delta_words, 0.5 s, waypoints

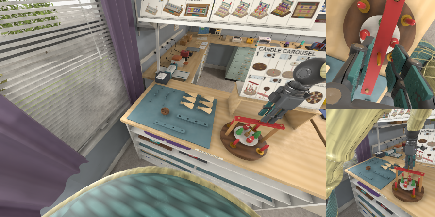R 497 420 352, 0 100 0, -26 0 -96, 31. Camera 661, 0 72 69, 100 0 0

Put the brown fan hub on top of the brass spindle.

R left 70 up 30 away 32 ccw 8
